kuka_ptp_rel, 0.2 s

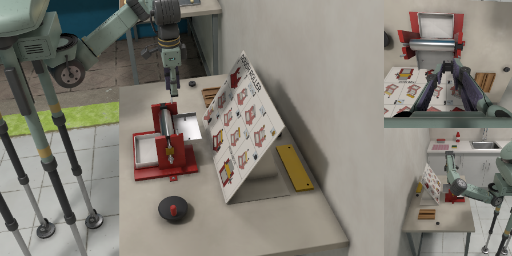R joints -24 116 70 101 -121 -103 -87, 589 -243 225, 0 1 -100, -3 100 1, 22. Torso joints 604. Base. Camera 532 -1299 889, 8 78 -62, 99 -14 -5

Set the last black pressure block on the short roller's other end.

PTP_REL {A1 7.92, A2 0.90, A3 1.60, A4 -4.45, A5 0.33, A6 -0.60, A7 -3.06}
GRIP(12.2)
